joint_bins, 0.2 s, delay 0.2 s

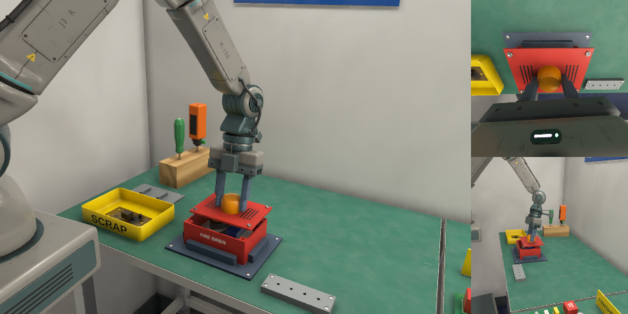R joints 39 36 6 109 -13 46 -23, 414 -277 100, -20 1 -98, -2 -100 0, 46. Torso joints 548. Base. Camera -272 -551 486, 87 34 -35, 38 -93 4

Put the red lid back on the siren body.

129 127 127 133 127 124 128 84 128 128 128 128
